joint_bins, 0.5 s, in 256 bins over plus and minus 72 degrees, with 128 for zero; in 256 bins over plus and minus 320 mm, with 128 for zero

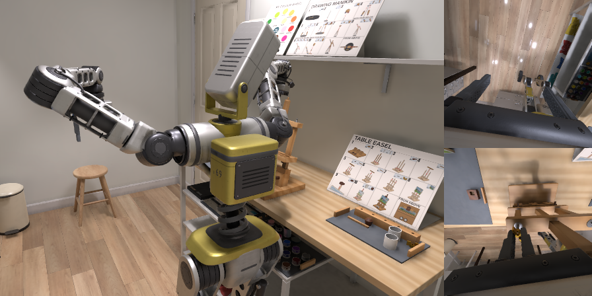R joints 133 17 113 50 -137 -103 -160, 416 -526 369, 0 21 -98, -98 -19 -4, 13. L joints -20 126 35 105 125 -90 32, 382 315 329, 0 0 -100, 0 -100 0, 110. Torso joints 465. Base. Camera -727 494 612, 81 -51 -29, -53 -85 3

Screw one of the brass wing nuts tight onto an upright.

127 126 128 133 129 131 126 0 128 128 128 128 128 128 128 255 128 128 128 128
